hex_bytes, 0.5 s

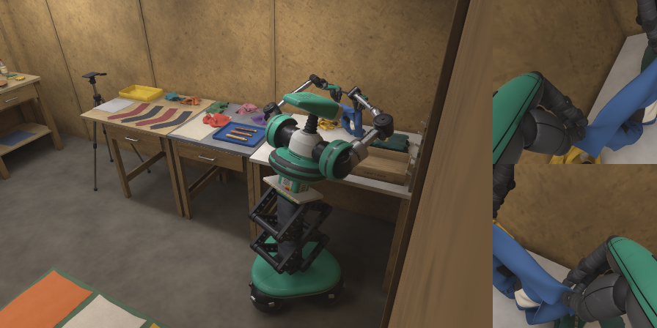R 630 921 2065, 11 96 28, 59 -28 76, 0, tips 16 37 124, 22 53 126, 4 51 125, -13 47 122, -28 49 109. L 543 922 2199, 30 95 -1, -92 28 -26, 0, tips 13 -39 124, 22 -50 126, 4 -51 125, -12 -47 122, -28 -49 110. Base. Camera 1164, -3 53 85, 100 5 0

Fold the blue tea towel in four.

9087DB4816CE8127EEFFF80080080080080080080080080080080080080080080083988544D93C7B7769FFF800800800800800800800800800800800800800800800800800800
